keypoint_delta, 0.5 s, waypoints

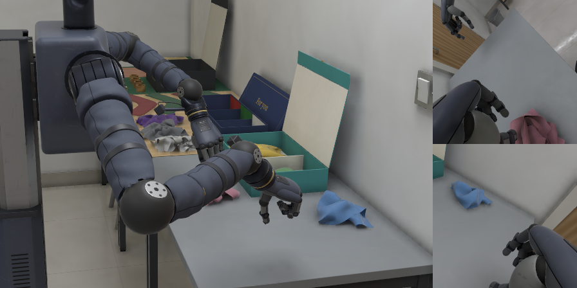R 159 629 1413, -1 96 27, 94 -8 34, 29, tips 15 16 125, 15 77 126, 6 43 74, -10 40 66, -21 39 59. L -15 647 1787, 14 98 12, -37 -7 93, 11, tips 15 -29 125, 15 -65 125, 7 -44 74, -10 -40 66, -21 -39 60. Base. Camera 1556, 1 31 95, 100 -2 0

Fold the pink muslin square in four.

R500500500505500501496501498t500500500i500499500m500500500l499500500 L473549480524498496515497493t500500499i500500500m500500500r500500500l500499500 B500500500
